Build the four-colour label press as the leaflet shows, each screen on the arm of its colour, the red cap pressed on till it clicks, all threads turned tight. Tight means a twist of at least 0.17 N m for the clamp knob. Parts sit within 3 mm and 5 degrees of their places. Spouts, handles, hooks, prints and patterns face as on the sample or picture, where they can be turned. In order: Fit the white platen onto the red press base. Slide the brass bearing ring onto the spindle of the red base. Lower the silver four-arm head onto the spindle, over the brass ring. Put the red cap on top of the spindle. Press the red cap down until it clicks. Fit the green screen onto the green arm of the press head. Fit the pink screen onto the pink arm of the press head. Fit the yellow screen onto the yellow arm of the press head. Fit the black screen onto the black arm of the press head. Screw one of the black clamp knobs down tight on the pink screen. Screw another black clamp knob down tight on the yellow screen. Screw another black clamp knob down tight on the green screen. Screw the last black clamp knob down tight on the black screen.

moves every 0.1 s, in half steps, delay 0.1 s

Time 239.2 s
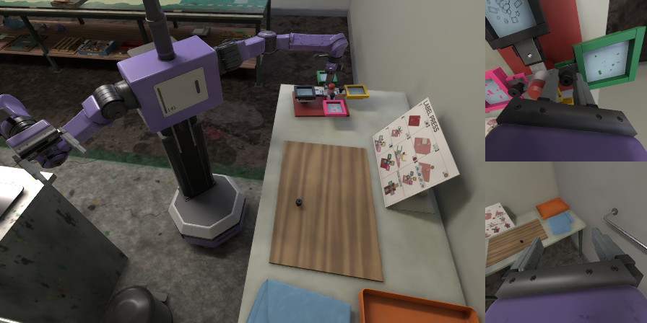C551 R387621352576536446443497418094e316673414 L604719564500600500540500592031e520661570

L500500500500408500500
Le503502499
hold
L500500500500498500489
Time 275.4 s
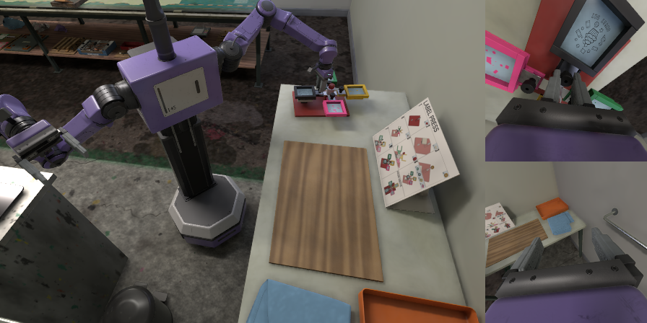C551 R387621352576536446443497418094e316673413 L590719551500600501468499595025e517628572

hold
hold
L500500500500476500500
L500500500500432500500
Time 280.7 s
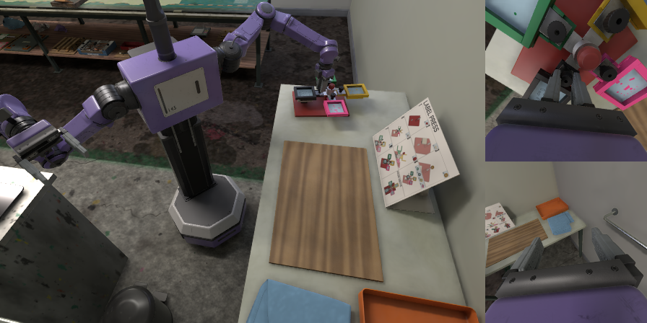C551 R387621352576536446443497418094e316673413 L590719550500600500533500406024e516632573

L497498497500566500500
hold
L496498499500506500500
hold
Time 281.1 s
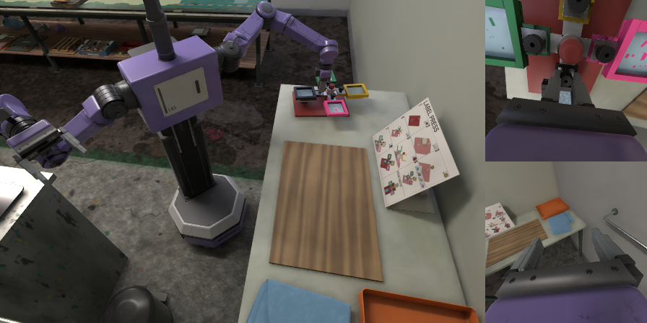C551 R387621352576536446443497418094e316673413 L590719550500600500494500400024e517631573

hold
hold
L498498499500546500490
L498498499500584500500
L498498499500580500500
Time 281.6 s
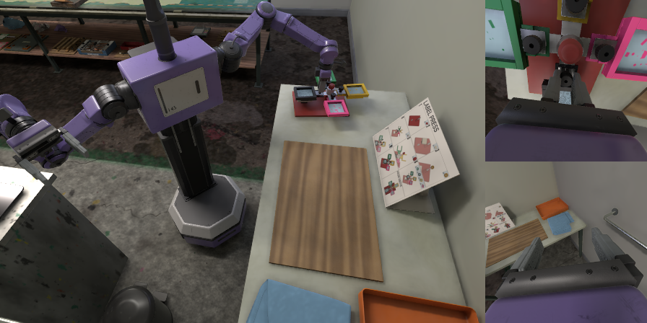C551 R387621352576536446443497418094e316673413 L590719550500600500488500401024e517631573

L498498499500544500500
hold
hold
hold
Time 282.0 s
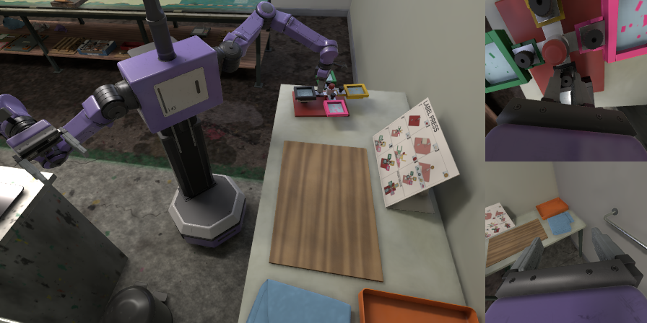C551 R387621352576536446443497418094e316673413 L590719550500600500455500411024e517631573

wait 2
L499498497500540500500e503494497
L499498497500572500500
L499498497500570500500
hold
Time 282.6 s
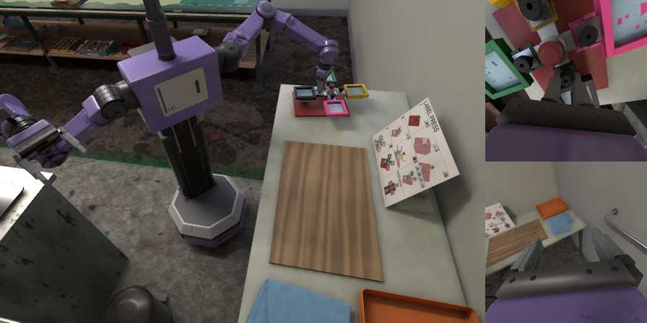C551 R387620352576536446443497418094e316673413 L590719550500600500439500421024e517630573

hold
hold
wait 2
L497498497499504502500
hold
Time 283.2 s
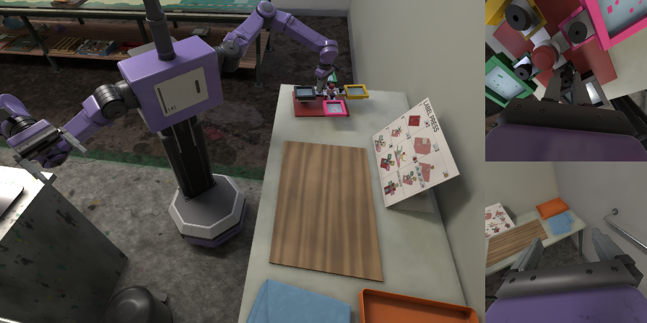C551 R387620353576536446443497418094e316673413 L590719550500600501427500432023e517630573

L497498497499502502512
L498498495
hold
hold
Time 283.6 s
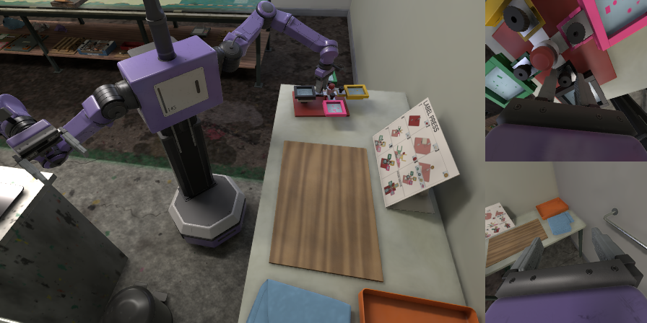C551 R387621352576536446443497418094e316673414 L590719550499600500426500433035e517630573

hold
hold
hold
hold
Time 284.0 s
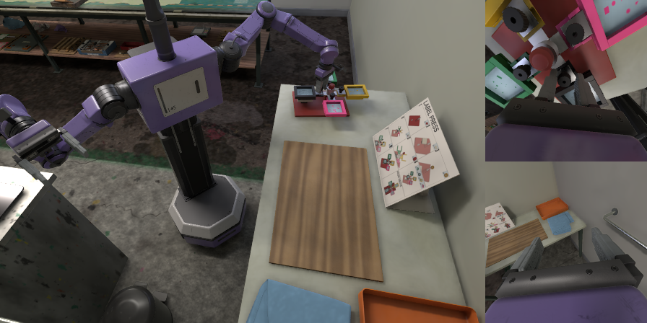C551 R387621352576536446443497418094e316673414 L590719550499600500426499433035e517630573

L499502502
L499502502
hold
hold
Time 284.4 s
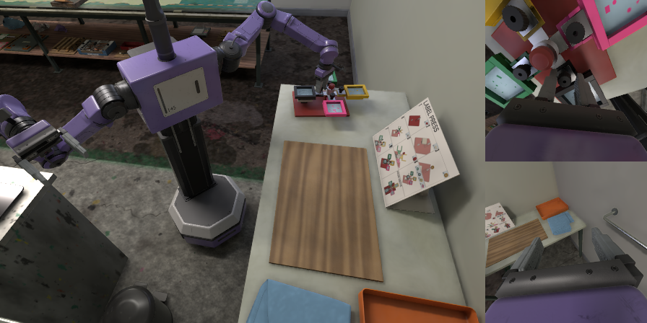C551 R387621352576536446443497418094e316673413 L590719550499600500426499433035e517630573

hold
L500476500
L496450499499500497500
L485424494496492494500
L470414489492484493500e443464521
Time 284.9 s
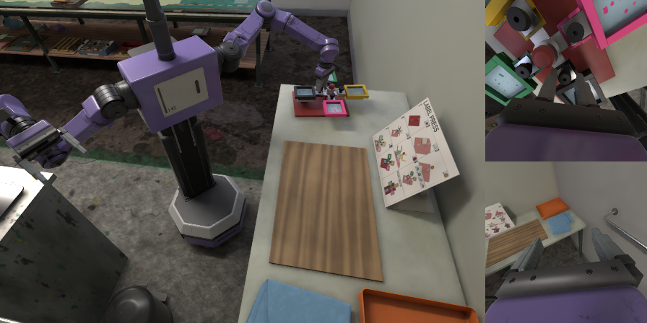C551 R387621352576536446443497418094e316673413 L590716550499600500426499432035e516629573

L453412483489474490500
L444418477488470487540
L441426476487466484540
L444436477487468482540
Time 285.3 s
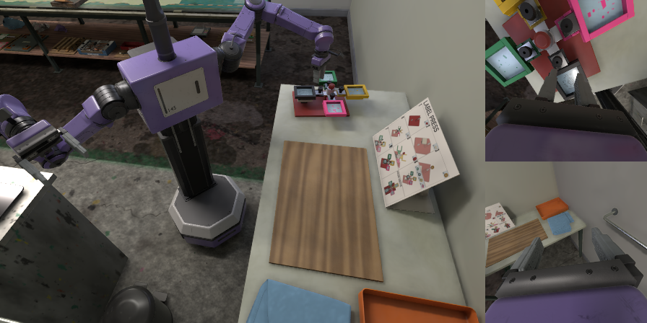C551 R387621352576536446443497418094e316673413 L583701548506600495435500424037e504624578

L449446481488470485526
L458456482492476488500e431558530
L472472490495484492500e457570524
Le481560516
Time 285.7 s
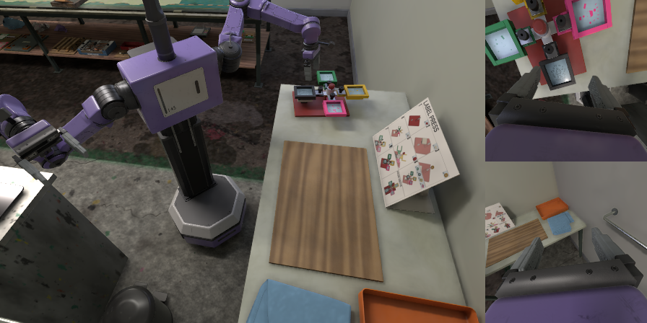C551 R387621352576536446443497418094e316673413 L574690544517598491450501413094e488625582

L498500499
hold
hold
hold
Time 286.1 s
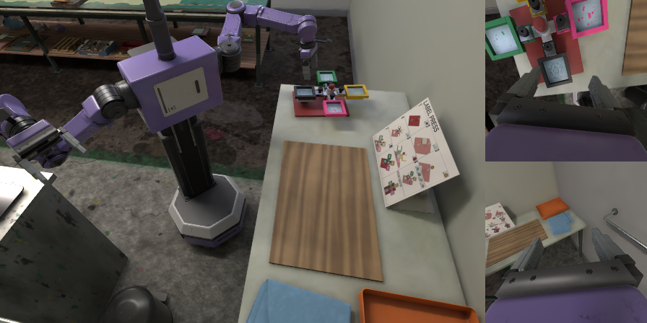C551 R387621352576536446443497418094e316673413 L572689543520598490453501411094e486632584

hold
hold
hold
hold
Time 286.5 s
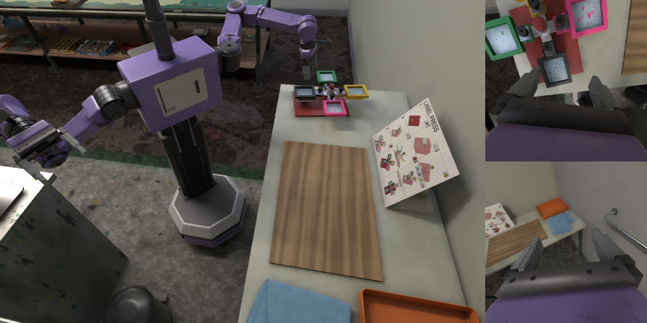C551 R387621352576536446443497418094e316673413 L572689543520598490453501412094e486632584

hold
hold
hold
hold
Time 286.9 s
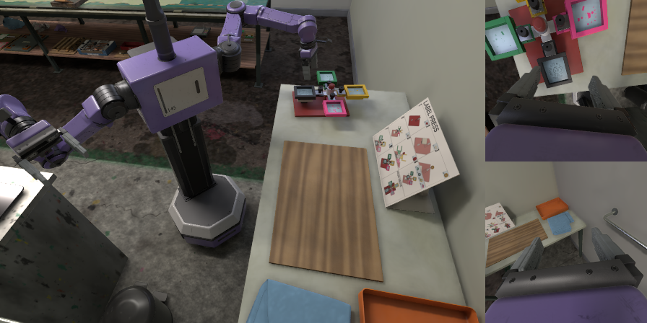C551 R387621352576536446443497418094e316673413 L572689543519598490453501412094e486632584

hold
hold
hold
hold
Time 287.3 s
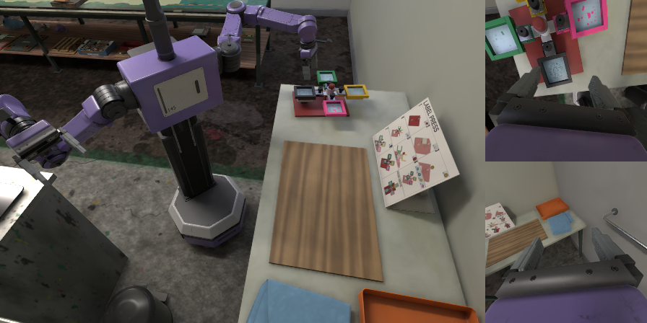C551 R387621352576536446443497418094e316673413 L572689543519598490453501412094e486632584

done
